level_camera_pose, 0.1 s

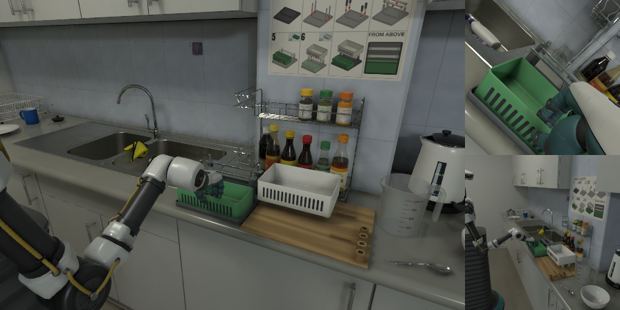R -87 469 783, 8 96 26, 24 -27 93, 1, tips 17 39 123, 22 56 126, 5 53 125, -12 49 121, -28 50 110. Base. Camera 1376, 0 38 92, 100 1 0
R478617446508596526524473593001t500500500i500500500m500500500r500500500l500500500 B500500500

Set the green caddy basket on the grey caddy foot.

R478617446508596526524472593024t499483500i500517499m500516500r500523501l499522500
